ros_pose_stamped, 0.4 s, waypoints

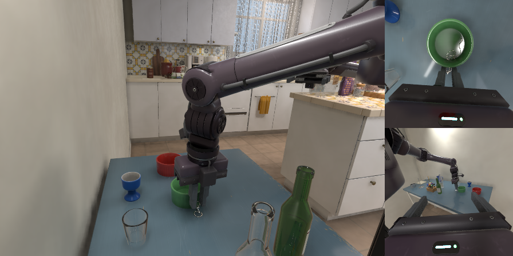R 285 -66 294, 16 98 -11, 99 -16 -4, 110. L 442 479 33, 7 -6 -100, -60 -80 0, 14. Camera 248 856 354, 47 -83 -31, -86 -50 3
right_pose: {position: {x: 0.2846, y: -0.0662, z: 0.2938}, orientation: {x: -0.577, y: -0.474, z: -0.498, w: 0.442}}
right_gripper: {position: 0.1100}
left_pose: {position: {x: 0.4415, y: 0.4795, z: 0.0335}, orientation: {x: 0.947, y: -0.318, z: 0.042, w: 0.015}}
left_gripper: {position: 0.0142}

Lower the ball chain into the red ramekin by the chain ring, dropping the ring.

right_pose: {position: {x: 0.2847, y: -0.0660, z: 0.2938}, orientation: {x: -0.576, y: -0.473, z: -0.498, w: 0.442}}
left_pose: {position: {x: 0.4441, y: 0.4707, z: 0.0852}, orientation: {x: 0.966, y: -0.222, z: 0.130, w: 0.022}}
left_gripper: {position: 0.0113}
